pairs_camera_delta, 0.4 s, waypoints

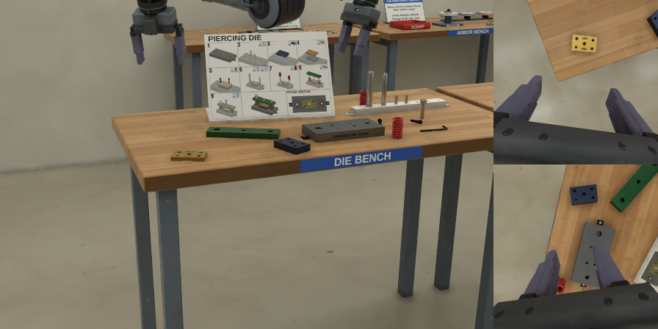R 288 -321 1832, -28 95 16, -67 -32 67, 50. L -210 -260 1604, 7 84 54, 98 4 -18, 94. Base. Camera 566, -1 -95 -32

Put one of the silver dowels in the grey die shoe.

R: position x=+68 y=-47 z=+94 rotation rx=-1.2 ry=+23.6 rz=+8.5 grip=-26 | L: position x=+0 y=+0 z=+0 | base forward=+0 left=+0 turn_left=+0.0
